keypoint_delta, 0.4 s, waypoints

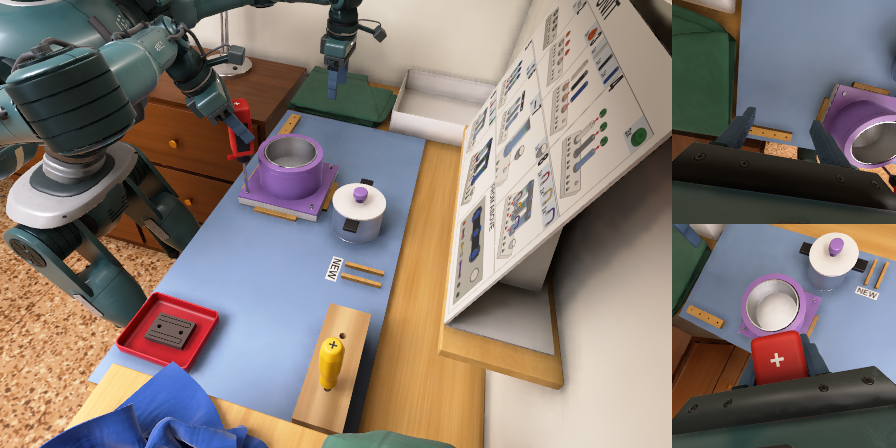R -150 451 690, 50 85 19, 35 1 -94, 42. L 36 473 936, -1 100 0, -28 0 -96, 76. Base. Camera 654, 5 71 70, 100 -7 0

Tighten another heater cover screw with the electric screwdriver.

R500482497497500498497500519 L500500500 B500500500
